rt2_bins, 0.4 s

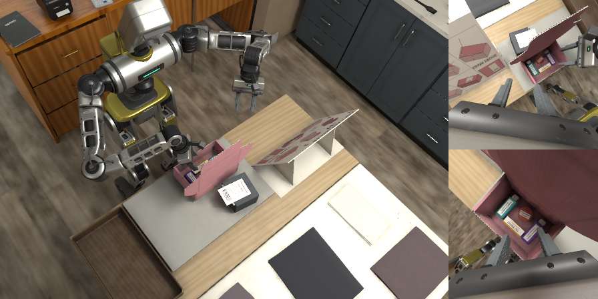R 428 -30 160, 24 32 -92, 81 -58 1, 56. L 436 196 346, 28 -26 -92, -70 -71 -1, 45. Base. Camera 995 -516 1546, -33 38 -86, 64 76 9

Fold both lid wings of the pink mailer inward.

0 125 77 160 108 142 173 177 148 118 109 145 143 78 180 128 128 128
